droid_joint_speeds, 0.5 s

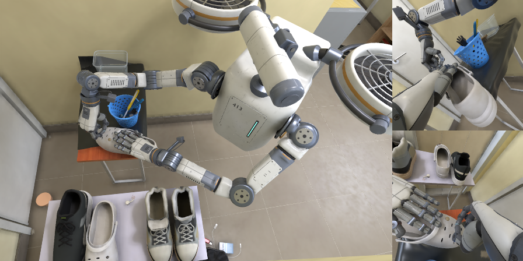R joints 4 52 30 92 68 -100 -15, 357 -428 100, -25 18 -95, 96 15 -22, 0, tips 18 39 106, 20 54 106, 7 45 63, -10 43 56, -22 42 51. L joints 49 -7 -83 78 -128 30 172, 321 -295 34, 8 -41 -91, -5 91 -41, 32, tips 55 -104 74, 27 -144 96, 4 -158 96, -17 -145 97, -40 -124 85. Torso joints 378. Camera 587 52 931, -48 -20 -85, -57 81 13

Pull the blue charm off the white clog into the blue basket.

[-0.83, -0.37, 1.11, 0.60, 0.22, 0.06, -0.66, 1.00, 0.000, 0.002, -0.002, 0.000, 0.000, 0.000, 0.000, 0.000, 0.000, 0.000, 0.000, 0.000, 0.000, 0.000, 0.000, 0.00, 0.00, 0.00, 0.00, 0.00, 0.00, 0.00, 0.83, 0.000, 0.000, 0.000, 0.000, 0.002, 0.002, 0.000, 0.000, 0.000, 0.000, 0.000, 0.000, 0.000, 0.000, 0.000, 0.001]
